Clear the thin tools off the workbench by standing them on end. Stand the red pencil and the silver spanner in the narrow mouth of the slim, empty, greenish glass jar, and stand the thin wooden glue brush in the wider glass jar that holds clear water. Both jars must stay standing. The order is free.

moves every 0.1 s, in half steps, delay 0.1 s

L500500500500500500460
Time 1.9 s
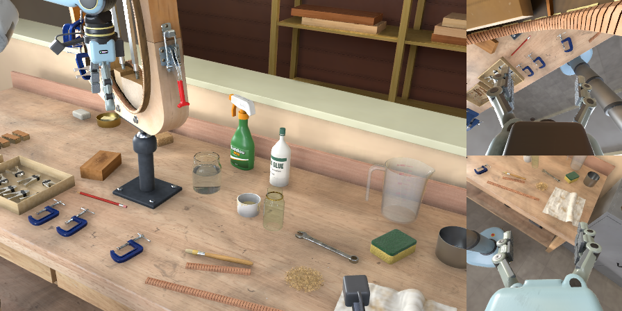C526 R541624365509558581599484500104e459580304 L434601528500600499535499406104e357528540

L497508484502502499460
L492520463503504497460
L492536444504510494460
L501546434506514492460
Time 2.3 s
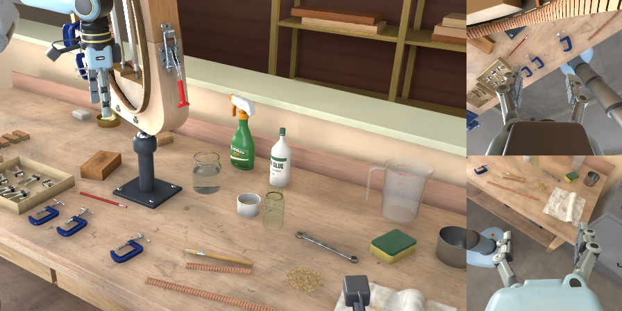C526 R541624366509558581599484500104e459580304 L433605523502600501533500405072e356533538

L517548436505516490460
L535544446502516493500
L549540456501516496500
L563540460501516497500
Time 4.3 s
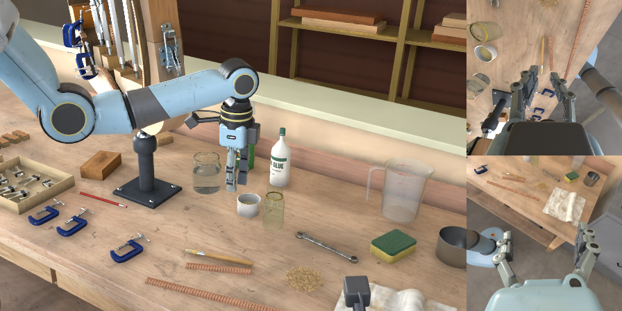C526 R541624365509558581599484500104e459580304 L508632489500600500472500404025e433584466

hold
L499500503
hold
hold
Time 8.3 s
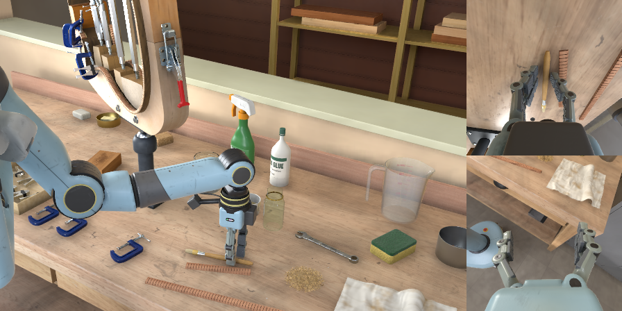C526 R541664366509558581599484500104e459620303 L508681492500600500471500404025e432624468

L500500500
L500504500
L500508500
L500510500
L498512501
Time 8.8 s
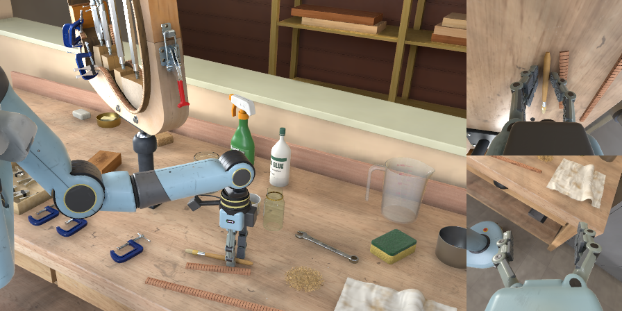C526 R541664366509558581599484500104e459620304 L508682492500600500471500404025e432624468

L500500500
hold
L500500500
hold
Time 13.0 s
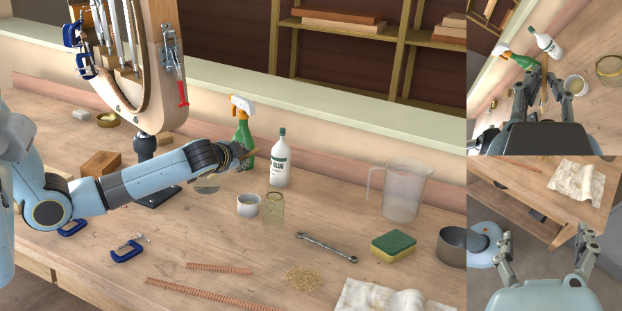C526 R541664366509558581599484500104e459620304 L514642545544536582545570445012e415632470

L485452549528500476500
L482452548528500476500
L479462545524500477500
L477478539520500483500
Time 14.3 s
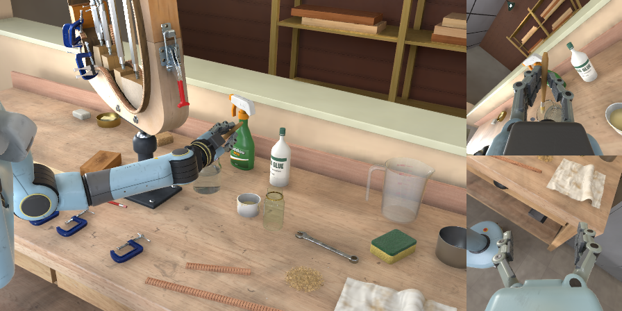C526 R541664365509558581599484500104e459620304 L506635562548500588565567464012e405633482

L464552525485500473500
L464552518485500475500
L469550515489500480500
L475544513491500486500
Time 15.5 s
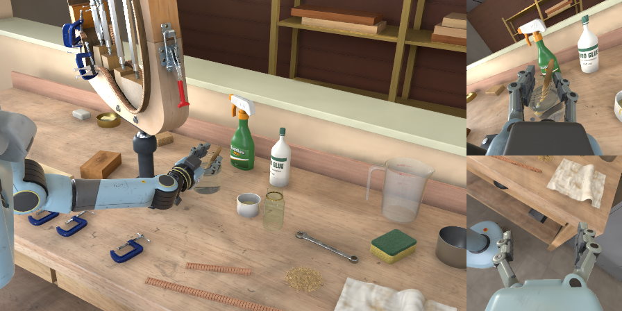C526 R541664366509558581599484500104e459620304 L494655570549499587580541456036e397633486

hold
hold
L487494479
L476486453498500501500
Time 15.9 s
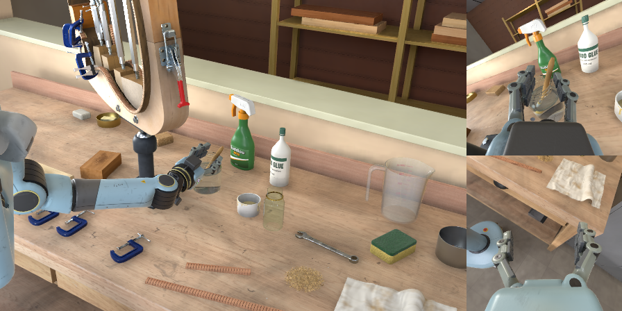C526 R541664366509558581599484500104e459620304 L494655570549499587580541456036e397633486

L477478436496498506500
L491476434496498512500
L520492453492498521500
L547508476489500531500
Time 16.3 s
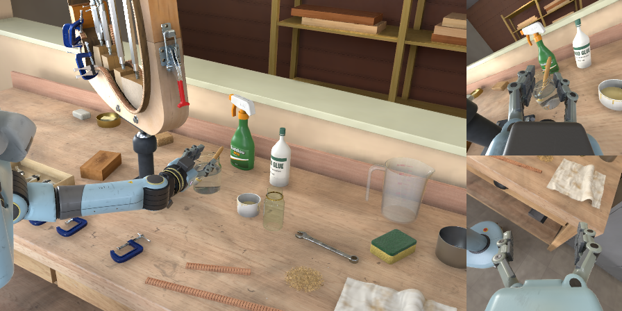C526 R541664365509557581599484500104e459620304 L489651558548504588578543455036e390636478

L560514491486502534500
L562516496486502534471
L564514502485504532500
L566508503485508532500
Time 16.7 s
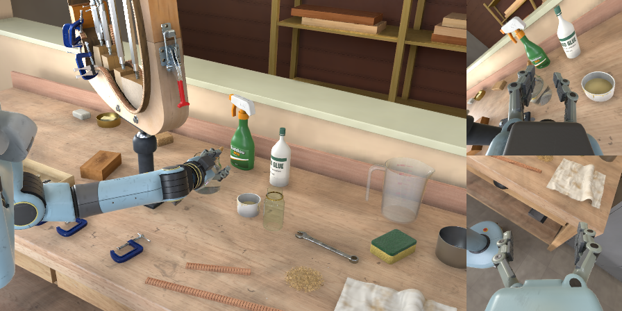C526 R541664366509558581599484500104e459620304 L501654555545523586566557450036e402635476

L566502497485512532500
L563496487487516530500
L554484473486520528500
L547472459487522525500
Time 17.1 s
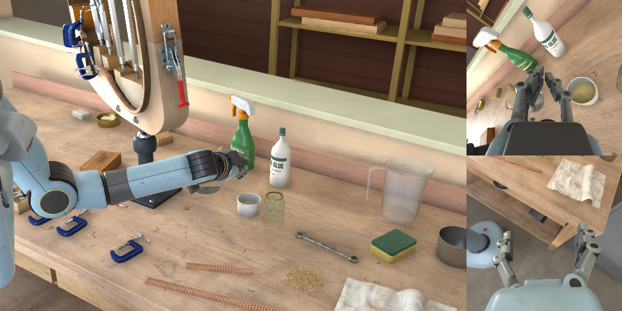C526 R541664366509558581599484500104e459620303 L516655554544542579547564439004e417630479

L548466448487524523500
L555468444485524524500
L568482444485522526500
L580496444485520526500
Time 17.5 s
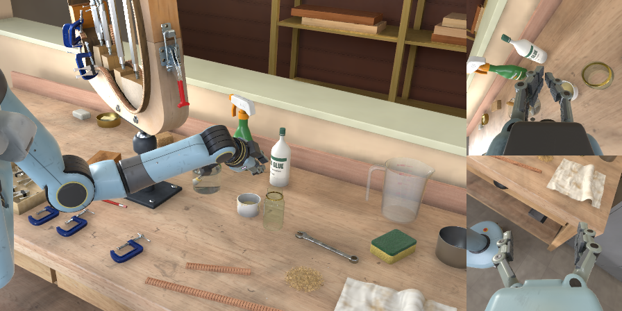C526 R541664366509558581599484500104e459620304 L527649544547559566523564427004e426626478

L578516443485518526500
L565534443485518526500
L544542441485520524500
L525542441484520522500
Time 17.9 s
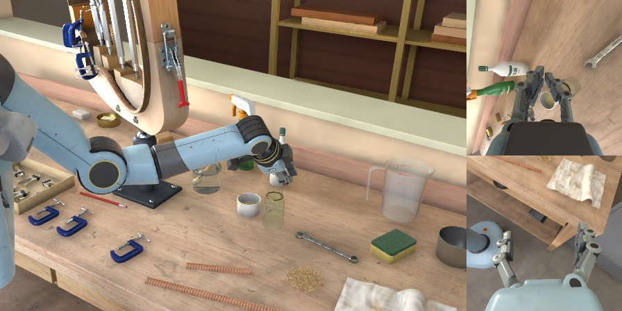C526 R541664366509558581599484500104e459620304 L544652531542574552499558419004e444613476

L508538449485518518500
L499532454488516515500
L496526461489512512500
L497518472490510508500
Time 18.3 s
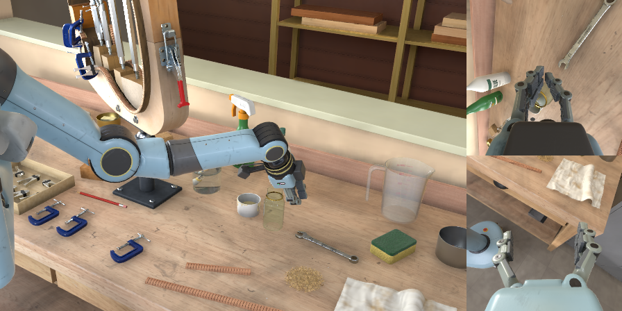C526 R541664366509558581599484500104e459620304 L547660519537584539480548415004e449608475

L497508486495506504500
hold
hold
L498500501
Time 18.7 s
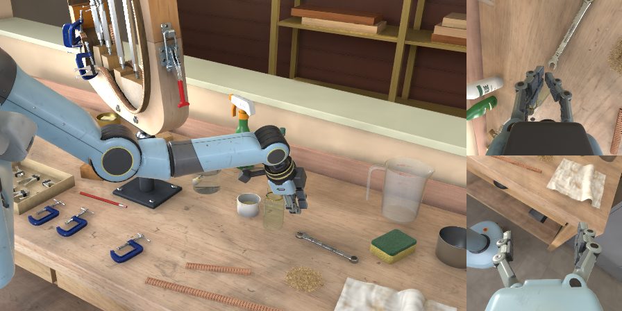C526 R541664366509558581599484500104e459620304 L547663515536587533474544414004e450608475

hold
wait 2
R500502500
R500508500e500508500 L500498500e500510500
R498512501e499514498 Le500516500
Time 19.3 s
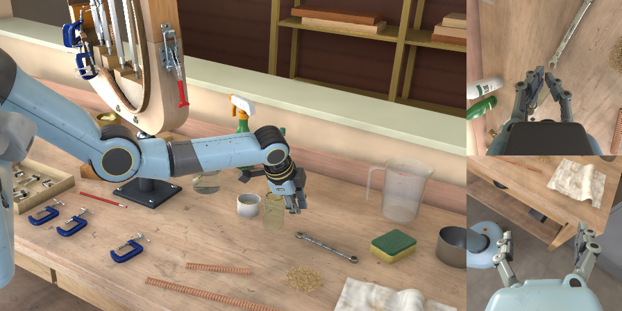C526 R541664366509558581599484500104e459620304 L546663516536587533474544414004e450608475

R498516501e499518498 Le499520498
R499520498e499520498 L500496500e500522500
R499524498e500524500 Le500526500
R500526500e499528498 Le502528499
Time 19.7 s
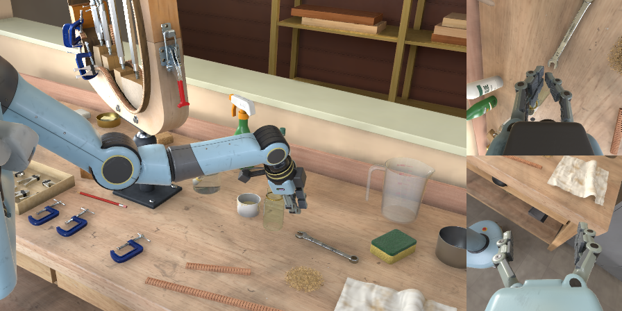C526 R541669365509558581599484500104e459624304 L546663516536587533474544414004e449612475

R500530500e500532500 Le502532499
R500532500e499536498 Le504534499
R500536500e499538498 Le504534499
R498538501e499540498 Le506536500
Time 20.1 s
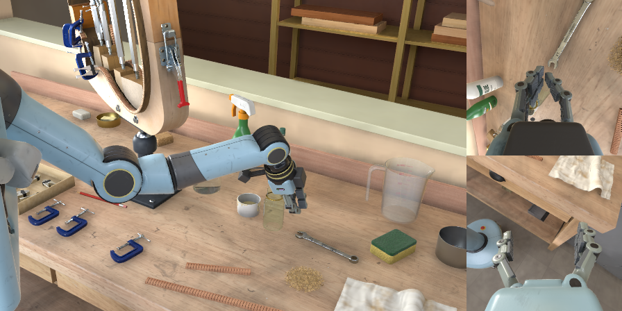C526 R541676365509558581599484500104e459631303 L546663516536587533474544414004e450619474

R498540501e499540498 Le506536500
R500542500e500540500 L499498498e506536500
R500542500e500540500 Le509534501
R500544500e500542500 L500498500e509532501
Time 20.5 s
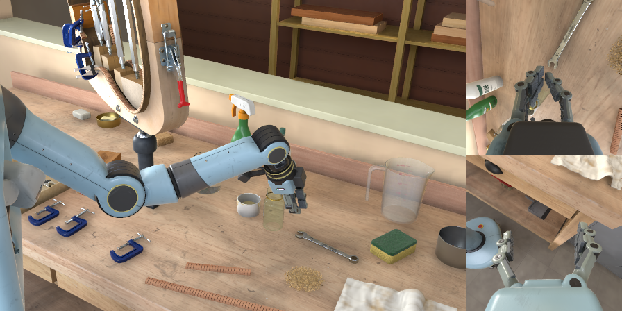C526 R541685366509558581599484500104e459639303 L546663515536587533474544414004e451627474

R498544501e500542500 Le509532503
R498542501e500542500 Le509532503
R500542500e500540500 Le511532503
R499542498e502540499 Le511530503
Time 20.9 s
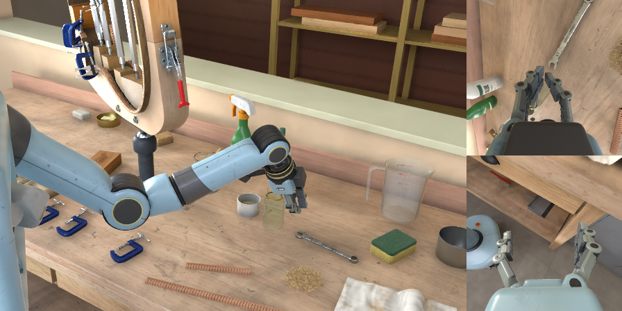C526 R541695366509558581599484500104e459649303 L546663515536587533474544414004e453634474

R500540500e501540497 Le511530503
R500538500e501540496 Le511530503
R500536500e501538496 L500500500e512530504
R498534501e500538494 Le514528504
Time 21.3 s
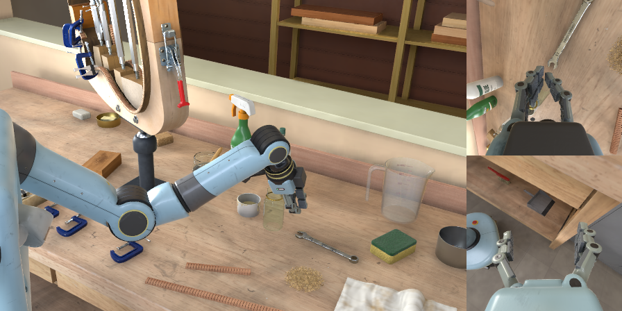C526 R541703366509558581599484500104e459657303 L546663515536587533474544414004e455641475

R498530501e499536492 Le514528504
R500526500e500530494 Le511524503
R499522498e501524496 L500500500e509518503
R500518500e501520497 Le507514502
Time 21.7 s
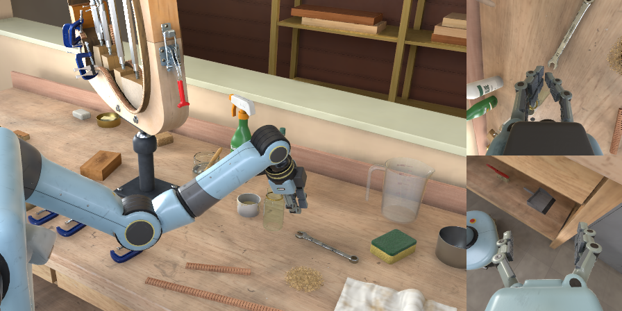C526 R541710366509558581599484500104e459665302 L546662515536587533474544414004e458647476

R498516501e500516500
R500512500e500512500
L498502501
R500502500 L498502501
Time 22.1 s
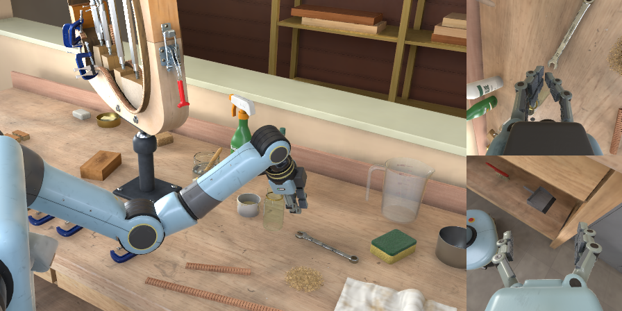C526 R541714366509558581599484500104e459669301 L546663515536587533474544414004e459650476

hold
hold
hold
L509504495501508504500
L522506491503516508500
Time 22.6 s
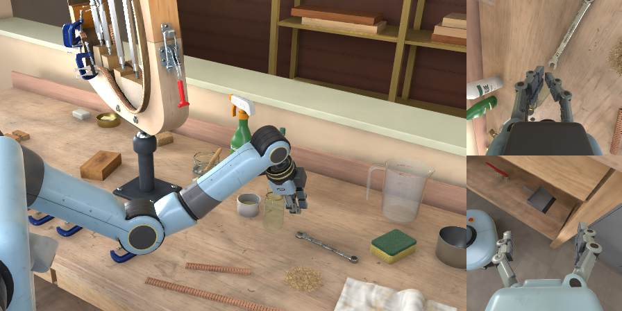C526 R541714366509558581599484500104e459669302 L546663515536587533474544414004e459650476

L532508487505522509500
L537510485506526511500
L539512483506530513500
L538514481508532512500
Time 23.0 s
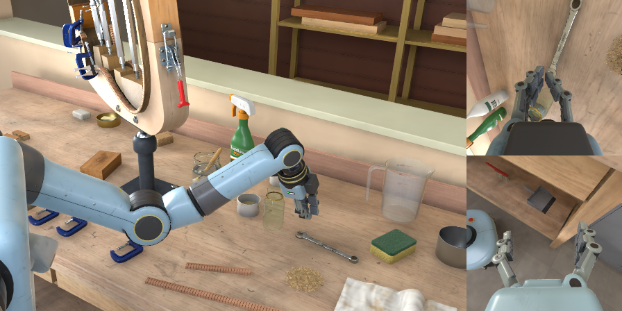C526 R541714366509558581599484500104e459669302 L554665513534589531455544422004e462645476

L536516482508530510500
L534518482506528511500
L529524486505524509500
L522530489504520507500
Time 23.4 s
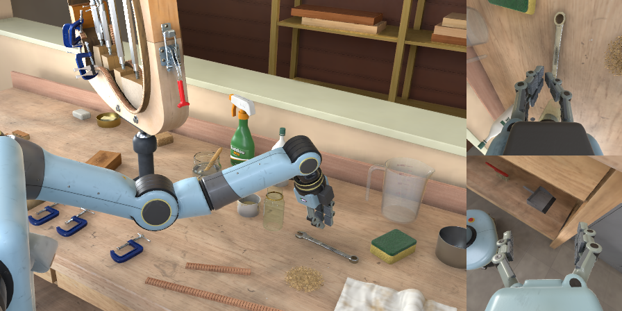C526 R541714366509558581599484500104e459669302 L562669509532590528436543436004e467635476

L510534492503512503500
L503534497
L500524500
hold
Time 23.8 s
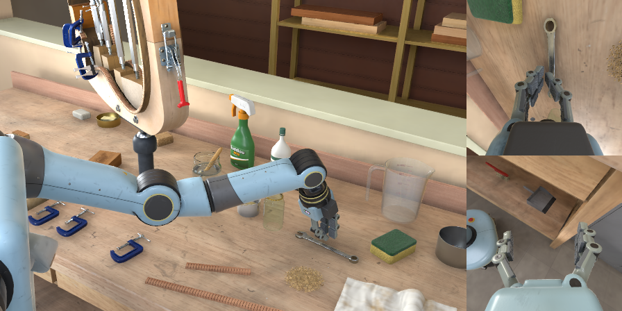C526 R541714366509558581599484500104e459669302 L564677507532591527430542442004e468632476

hold
hold
hold
L503510497500502500500
L504518494498506501500
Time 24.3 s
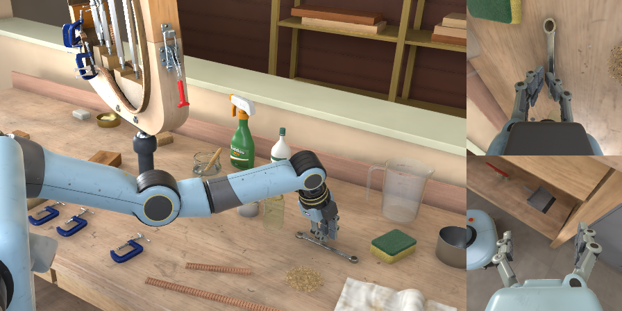C526 R541714366509558581599484500104e459669302 L564677508532591527431542442004e468633476

L498520494
L491516497499500503500
L472510490494500508500
L453508484489500512500
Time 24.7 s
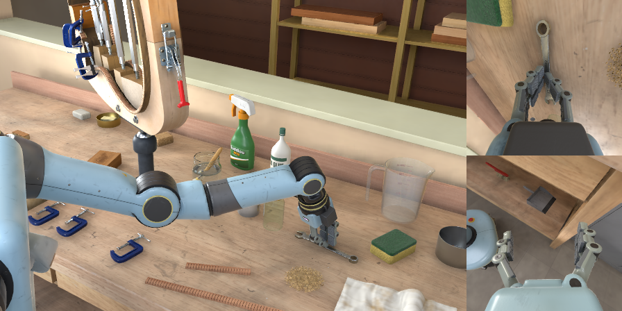C526 R541714366509558581599484500104e459669302 L563681506531592525429540443003e468633476

L444506485488500515500
L446504484488500515500
L463498489491500511500
L479490494494500508500
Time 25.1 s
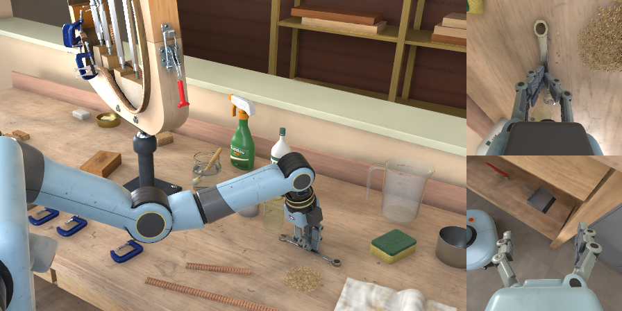C526 R541714366509558581599484500104e459669302 L552681503523596517425529440002e464642475

L487482500496498508500
L487480504494496508538
L477486514489490512500
L469494521484486516500
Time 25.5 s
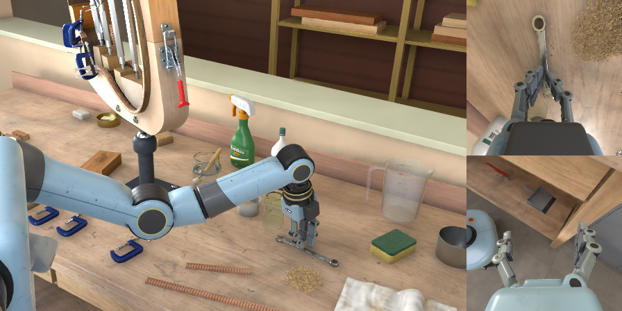C526 R541714366509558581599484500104e459669302 L549678503517598514425522437012e464641476

L467498521483484518500
L470498518484486516500
L475498515487490513500
L482498510491492509500
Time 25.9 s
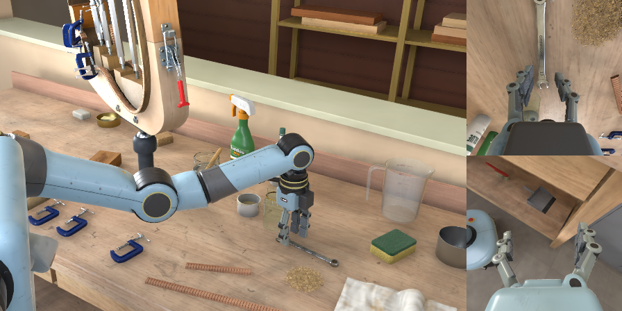C526 R541714366509558581599484500104e459669302 L543678508504600503431505428041e465635483

L489498506494496506500
hold
L500498500500500500500
hold
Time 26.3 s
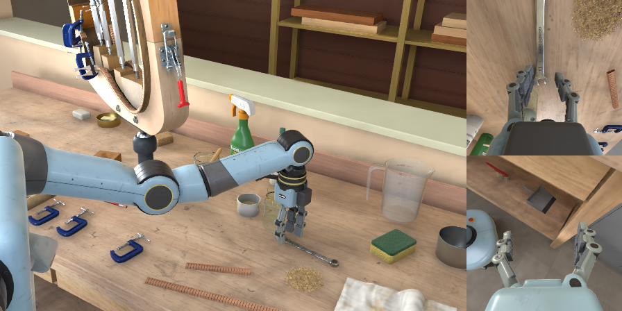C526 R541714366509558581599484500104e459669302 L541678509500600499433499426041e466632486

L500502500
L506512500502498499500
L513520502502496499500
L511520501
L503516501500498500500
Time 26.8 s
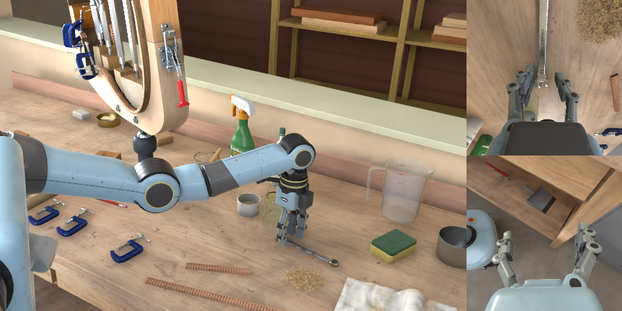C526 R541714366509558581599484500104e459669302 L542680509500600500434500425041e467630486

L498514501
L500510500
L500508500
hold
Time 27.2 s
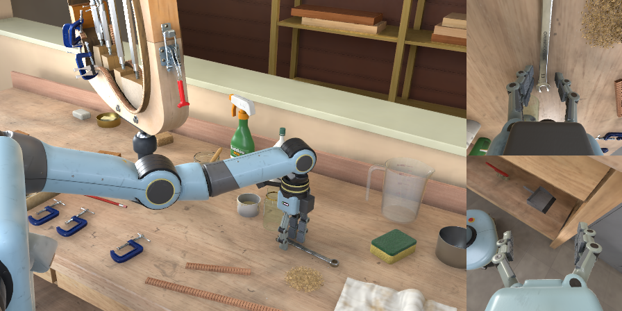C526 R541714366509558581599484500104e459669302 L543682509500600500434500425041e467629486

L500508500500500500490
L500508500500500500490
L500508500502500499490
L498510501502500499479
